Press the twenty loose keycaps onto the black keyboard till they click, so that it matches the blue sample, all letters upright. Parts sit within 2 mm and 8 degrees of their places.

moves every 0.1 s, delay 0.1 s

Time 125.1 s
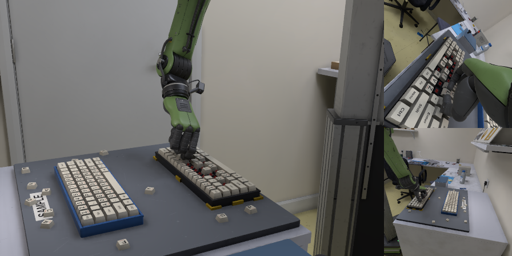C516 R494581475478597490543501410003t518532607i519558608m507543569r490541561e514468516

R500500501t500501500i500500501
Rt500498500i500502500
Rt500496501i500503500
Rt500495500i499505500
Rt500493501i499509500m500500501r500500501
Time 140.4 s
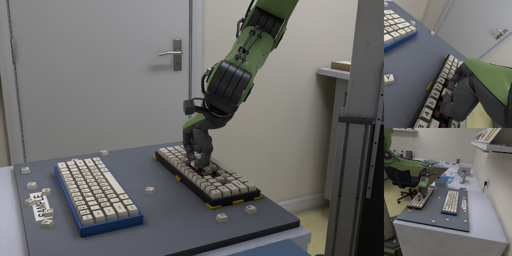C516 R504579460501600502457498590004t518532607i519559608m506544569r490541561e542510501

R500505501499501500500
R500505500
R500504500
hold
R501501500
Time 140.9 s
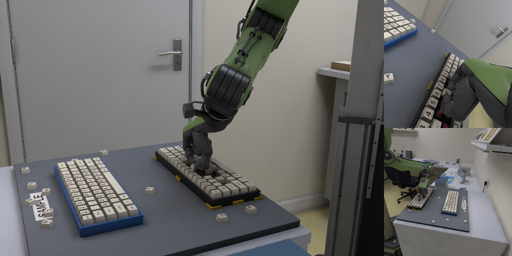C516 R504581460501600501457499591004t518532607i519559608m506544569r490541561e543511500

hold
hold
R500501500
R500503500
hold
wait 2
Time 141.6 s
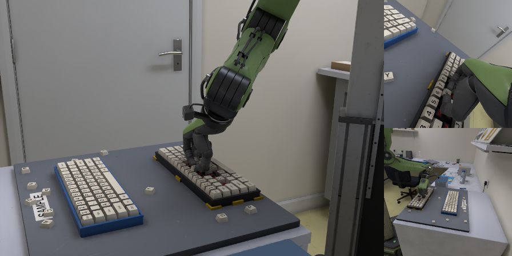C516 R504582460501600501458499591004t518532607i519559608m506544569r490541561e543511500

Ri500498500
Rt500499500i500499500
Rt500498500i500502500
Rt500497500i500503499
Rt500495500i499507500m500500501
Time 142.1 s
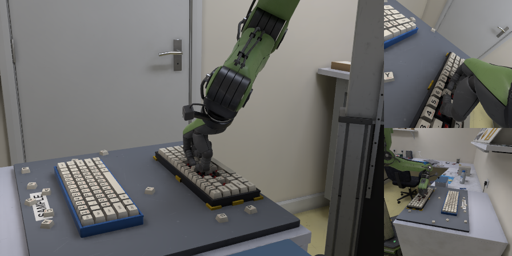C516 R504582460501600501458499591006t518531607i518560608m506544569r490541561e543511500

Ri499507500m500500503r500500502
Rt499498500m500500504r500500503
Rr500500504
Rm500500502
hold
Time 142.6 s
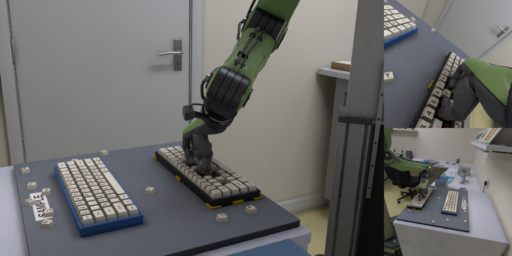C516 R504582460501600501458499591014t517527607i517567608m506544573r490540565e543511500

Rm500500501
Rm500500501
hold
R502497498497498501500
R504493495493494502500
R506492493490491502500
R508495489487491502500
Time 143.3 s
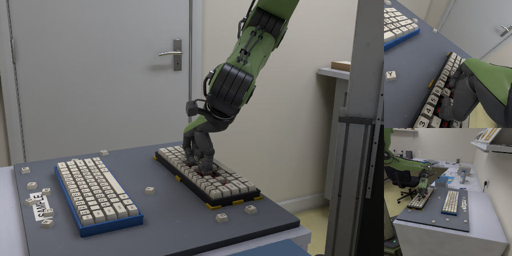C516 R505580458500600494452505588014t517527607i517567608m506543574r490541566e544509505

R507499490489493501500
R504501494
R501503498
R500504499
R500505500500501499500
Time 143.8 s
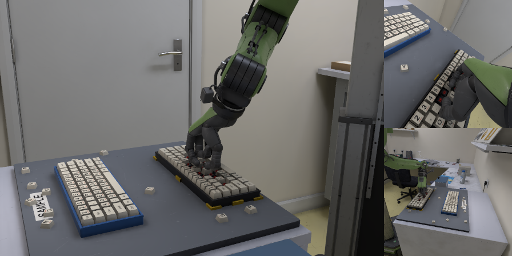C516 R507580455499598483445514583014t517527607i517568608m506543574r490541566e545508509

R501506500
R501507499500502499500
R501509499
R501509499i499501502
hold
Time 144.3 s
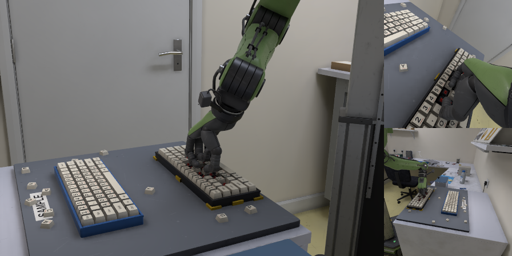C516 R507582455499599483447514584013t517527607i518566605m506543574r490541566e545509507

Ri498502504
Ri498503505
hold
R503507499i498504506
R503507501
Ri498505506
R503508501
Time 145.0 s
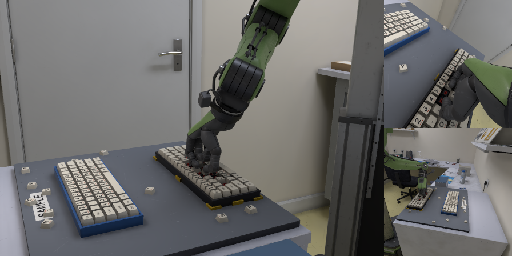C516 R507582455499599483447514584012t517527607i518565606m506543574r490541566e545509508

R503508499i498506506
R501508497i497507506
R500508495
Ri497507506
R501505497i498507505
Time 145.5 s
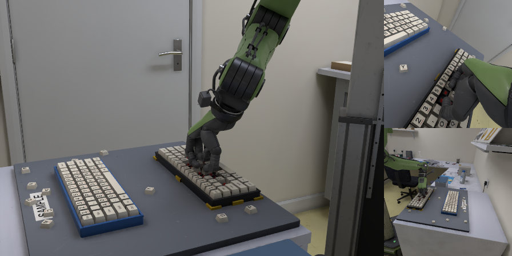C516 R507581455499599484447513584013t517527607i517566608m506543574r490541566e545509507

R502499500499498499500i498507505
R500494504499497501500
R498490509498496503500i498505502
R499490508498496503500i500499498
R501494504i501495496
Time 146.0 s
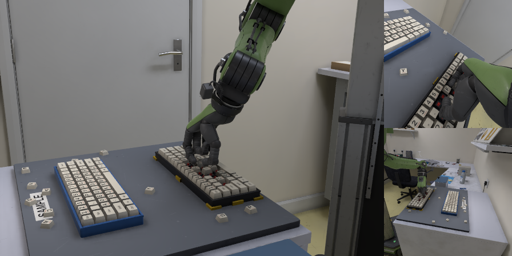C516 R506577457497598481443514581016t517527607i516572612m506544574r490541566e543506513

Ri501495496
hold
hold
hold
R500500501
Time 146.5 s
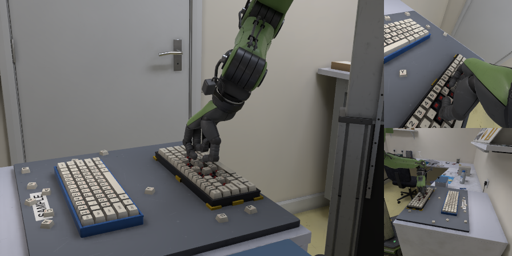C516 R506577457497598481442513580014t517527607i517568608m506544574r490541566e543505513

R500500502
hold
hold
hold
R492497494500497501500
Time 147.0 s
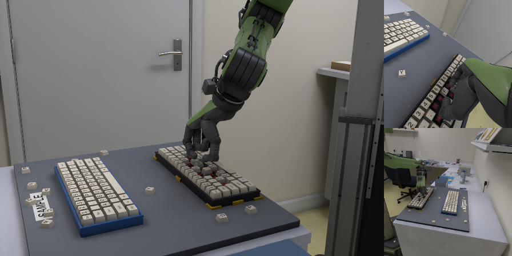C516 R506577457497598481442513580014t517527607i517568608m506544574r490541566e543505513

R483494486501495501500
R474491479502492502500
R467488476503490502500
R464485474503490503500
R463483473503490503500
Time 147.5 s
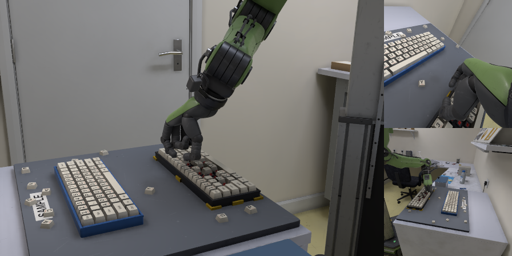C516 R492572447496599484430508571014t517527607i517568608m506544574r490541566e535505505

R462482472502489503500
R462482472502489503500
R462481473503489502500
R462481473503489502500
R463480473502489502500
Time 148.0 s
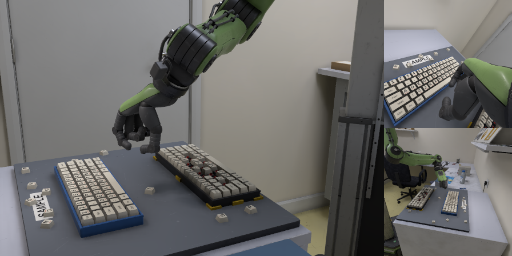C516 R471562431495599489417502556014t517527607i517568608m506544574r490541566e525504491

R463479474502490502500
R463478474502490503500
R464478474501489502500
R466479475501489502500
R468479478501490502500
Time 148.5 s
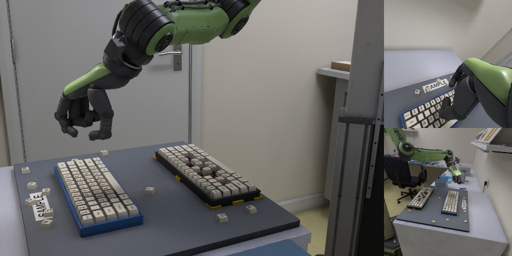C516 R450550416493599491407497536014t517527607i517568608m506544574r490541566e516499476

R473482482501492502500
R480486487500494502500
R490492493500497501500
hold
hold
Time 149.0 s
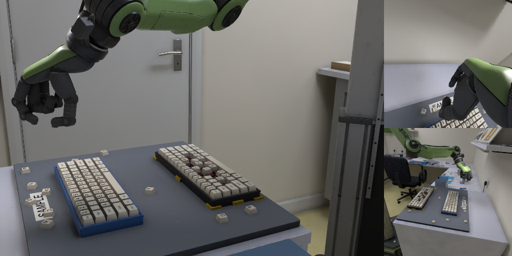C516 R443545411493599491405496530014t517527607i517568608m506544574r490541566e513496469

hold
hold
R500503500e500504501
R500509500e500510501
R500516500e500517500
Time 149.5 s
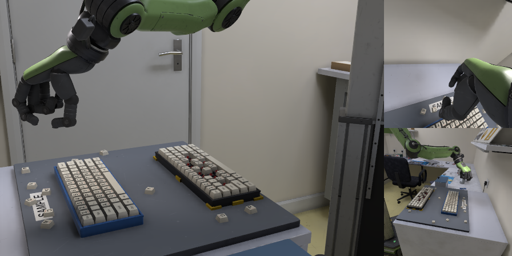C516 R443547411492599491405495530014t517527607i517568608m506544574r490541566e513498470

R500522500e500521500
R500527500e501523500
R500528499e501523500
R501525499e501523500
R501522499e500522500
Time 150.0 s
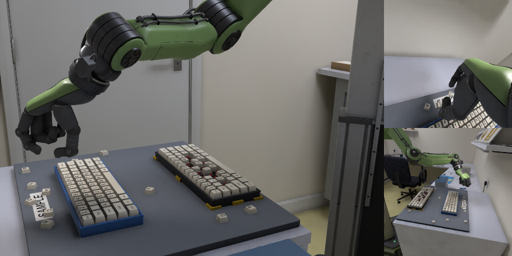C516 R443562411493599491405496529014t517527607i517568608m506544574r490541566e513510470

R500522500e500522501
R500522500e500522500
R500523500e500522500
R500523499e500522500
R500523499e500522500
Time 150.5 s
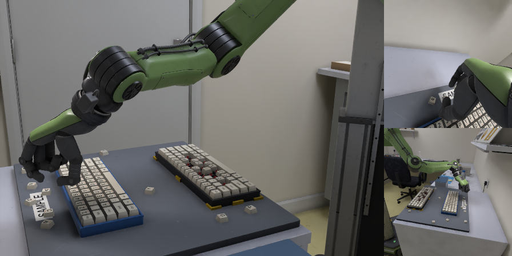C516 R443573411493599491405496530014t517527607i517568608m506544574r490541566e513522470

R501521499e500522501
R501516500e499521501
R500509500e499513501
hold
hold
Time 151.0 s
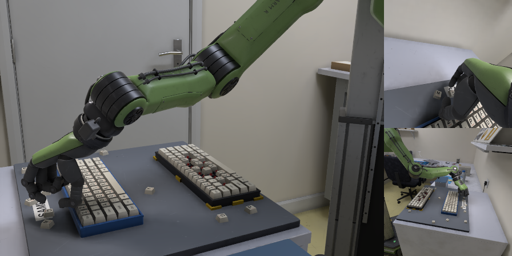C516 R443580411492599491405495530014t517527607i517568608m506544574r490541566e513531470

hold
hold
hold
R496509496499499499500
R493517492498499498500
R494519493498499498500
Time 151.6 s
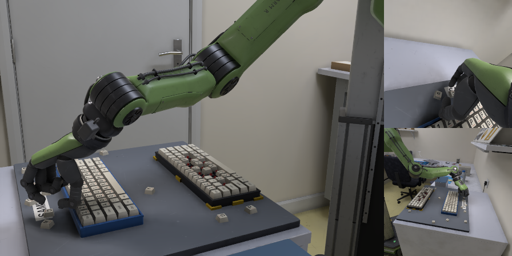C516 R442583410494599490404497529014t517527607i517568608m506544574r490541566e513531467

R497516496499499498500
R499509499
R500503500499500500500
R500500501
hold
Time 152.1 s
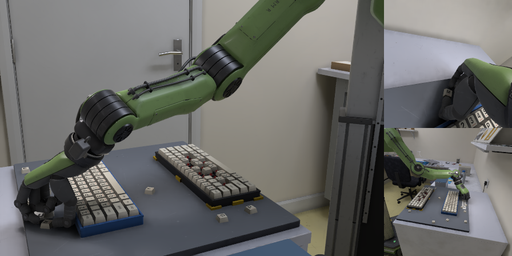C516 R441588408496599488404500528014t517527607i517568608m506544574r490541566e514531464

hold
hold
Rt501503500i501495500
R500499500
Ri500494500
Rt500502500i501494500
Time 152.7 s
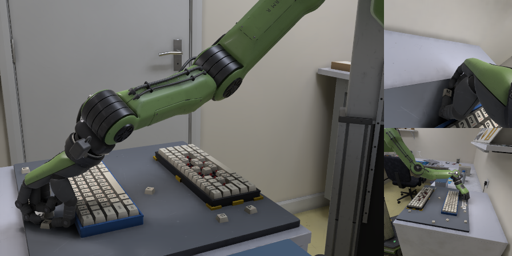C516 R441588408496599488404499528009t518529607i518564608m506544574r490541566e514531464

Rt500502500i501494500
Rt500503499i501494499
Rt500504499i501494499
R500500500t500501499i500498499m500500499
R500500500500500500500i500498498m500500498r500500498
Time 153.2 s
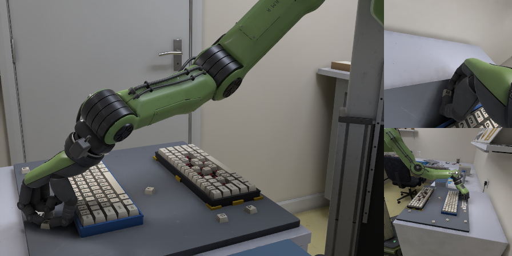C516 R441588408496599488404499528005t518531607i519558609m506543574r490541566e514531464

R500499500m500500497r500500497
R500497500m500500497
R500495500501500500500m500500497r500500497
R500495500
R500494500
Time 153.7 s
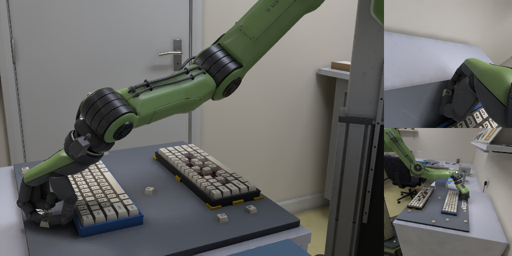C516 R441586408496599489404499528005t518531607i518558608m506544570r490541562e514530464

R501493500500500501500
hold
hold
hold
hold
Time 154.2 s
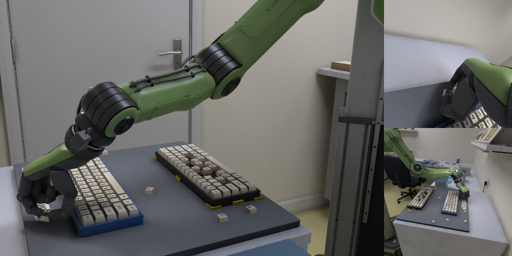C516 R441585408495599489404498528005t518531607i518558608m506544569r490541561e513530465

hold
R500495500501500500500
R501490500
R503488501501498502500
R506489502501496503500
R510492503501495503500
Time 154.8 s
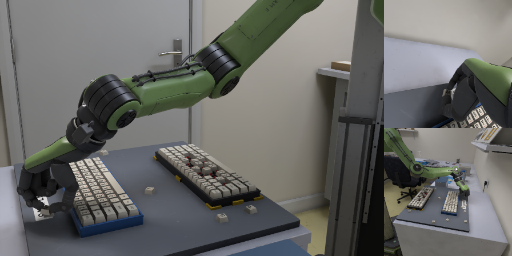C516 R442580408493599491403495525005t518531607i518558608m506544569r490541561e513530468

R513496503500493504500
R516498503500492504500
R517498503500492504500
R518499504500492503500
R520499505500491503500
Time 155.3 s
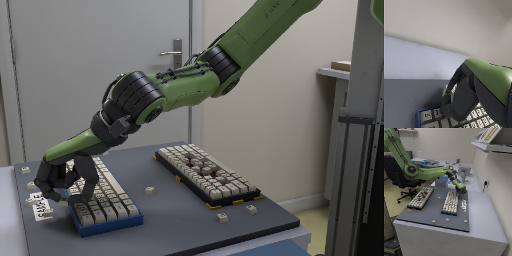C516 R450578411487599489401488512005t518531607i518558608m506544569r490541561e515532480

R522499506500490503500
R523500506500490503500
R524500507500491502500
R526500507500490502500
R528500508500489501500
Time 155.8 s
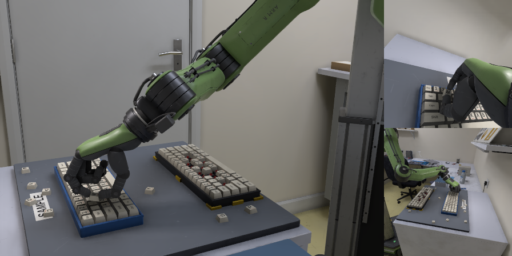C516 R463577415484598486402483491005t518531607i518558608m506544569r490541561e516531495

R530501510500489501500
R532501511500489500500
R534501511501489499500
R535502512501488498500
R536502513501488498500
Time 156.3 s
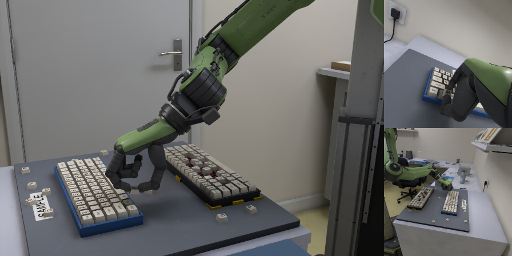C516 R479577421487598484405483473005t518531607i518558608m506544569r490541561e516524509

R538502514502487497500
R539503515502487496500
R540504516502488495500t499501498i501497498m500500499r499501499
R541504518503488495500
R541504519503488494500
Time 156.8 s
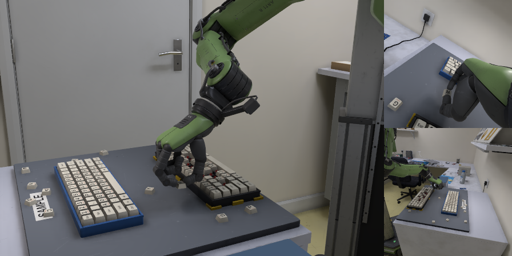C516 R500578429497599486413491451005t518531606i519558608m506544569r490541560e515514520

R539504520503488494500
R533503518503490494500
R526502514502492495500
R514501509
R505501504501499499500
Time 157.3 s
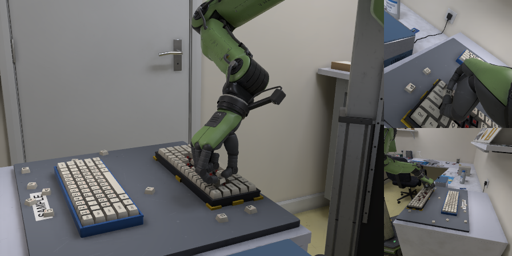C516 R515579437508599491422500438005t518531606i519559608m506544568r490542560e514506525

hold
hold
B500500498
B500500490
B500500474
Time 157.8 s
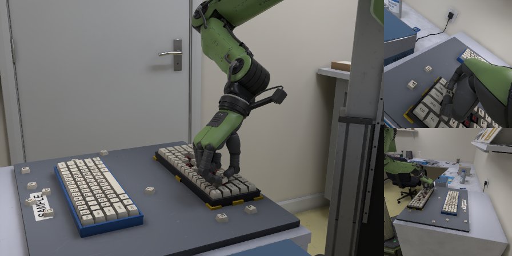C516 R515580438508599491421501438005t518531606i519559608m506544568r490542560e515506526

B500500457
B500500444
R500499501 B500500437
R500499501 B500500436
R500500500 B500500441
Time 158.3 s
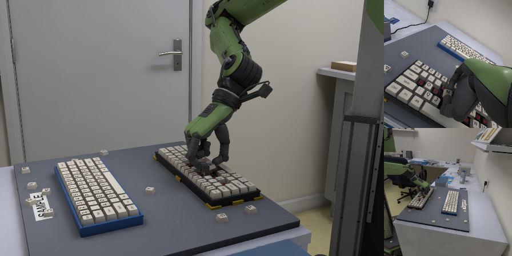C516 R509580460506599490410501455005t518531606i519559608m506544568r490542560e526505546

B500500452
B500500467
B500500485
R500500498
hold
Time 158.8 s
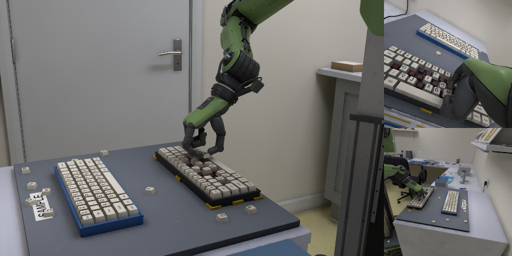C516 R508580472505599489406501465005t518531606i519559608m506544568r490542560e534506556

hold
hold
hold
R500502499501502500500
R500504499501504501500
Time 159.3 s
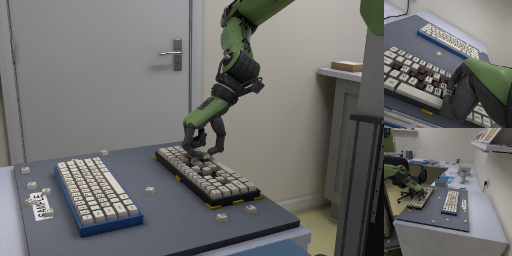C516 R508580471504599490406500466005t517531606i519559608m506544568r490542560e536508555

R500504499500504500500
R500503499
R500502500t500501500
R500501500
hold
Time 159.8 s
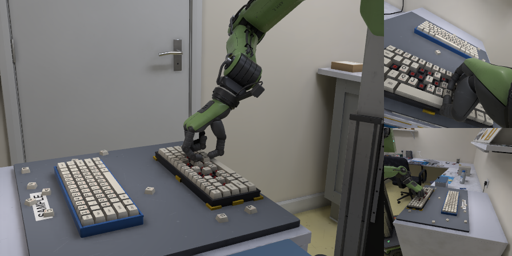C516 R508582471504599490405501469005t518531607i519558608m506544568r490542560e540512555

hold
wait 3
R500499499
hold
hold
hold
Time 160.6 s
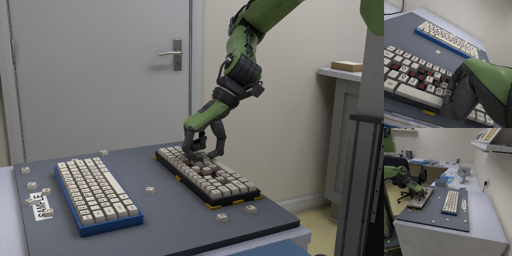C516 R508581471504599490405501469005t518531607i519558608m506544568r490542560e540512555

hold
R499500501
hold
R500500500
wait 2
R500501500
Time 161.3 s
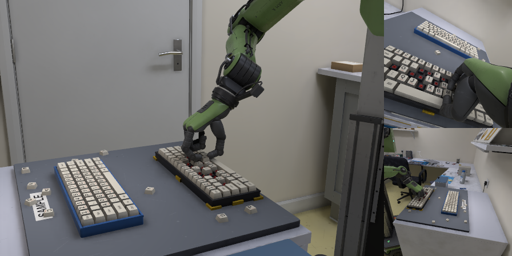C516 R508581471504599490405501469005t518531607i519558608m506544568r490542560e539512555

R500502500
hold
hold
hold
Ri500499499
Rt500500499i500499500
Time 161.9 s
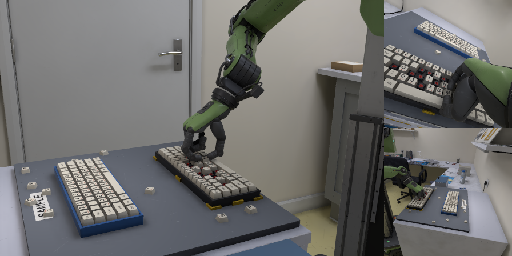C516 R508582471504599490405501469005t518531607i519558608m506544568r490542560e540512555

Rt500498500i500502500
Rt500496501i500503500
Rt499495501i499507500m500500501r500500501
Ri499507500m500500503r500499503
Rt500497500i499505500m500500504r500499504
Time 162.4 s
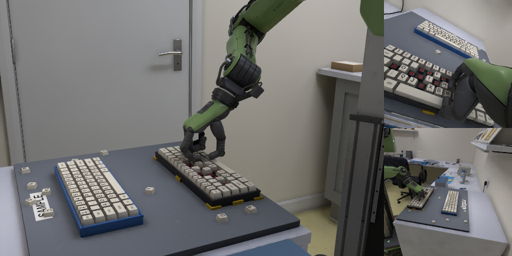C516 R508582471504599490405501469013t517526607i518565608m506543570r490541561e540512555

Rm500500504r500499504
R501500500500501500500
R502498500502504500500
R503496500505507500500t500501500m500500501
R505495500506508500500t500502500
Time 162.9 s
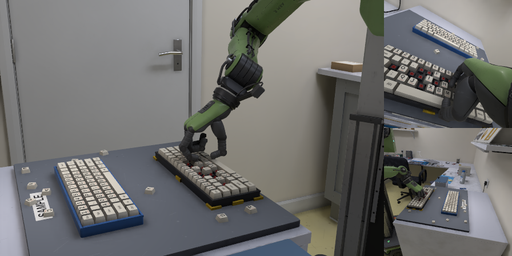C516 R508581471503600493403501475015t517525607i518567608m506543574r490540565e543517553

R507495499506508499500
R507497500506508498500
R506499501507509497500
R508500501507509496500r500500501
R509500500506508495500
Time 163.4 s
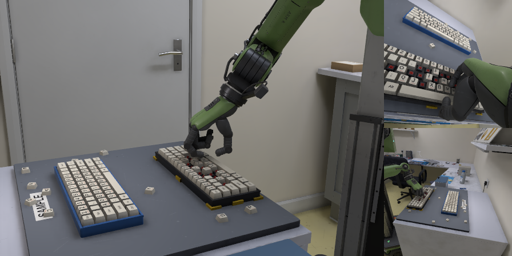C516 R512580472508600503401508491013t517527607i518567608m506543574r490540566e552530545

R507500500504504497500
R503501500
R500503500
R499504500500499500500
R500505500499499500500
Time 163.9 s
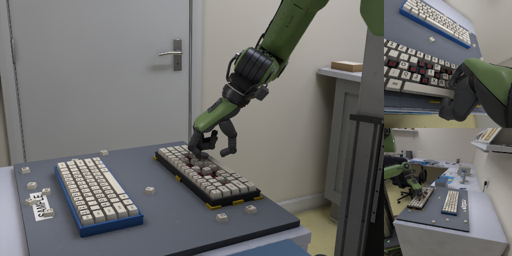C516 R514581472512599506401512494013t517527607i518567608m506543574r490540566e554534542

R501507500499498500500
R501508501
R501509501500499499500
R501508501500499499500
Ri499501504
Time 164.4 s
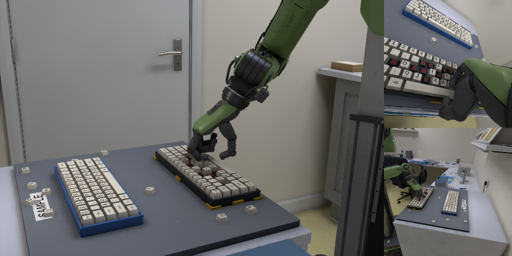C516 R514582472510599504401511491013t517527607i518566605m506543574r490540566e554532544

hold
Ri499502505
Ri499502505
R501508503502501498500i499502505
R500508504i499503505
R500508504502501498500i499503505
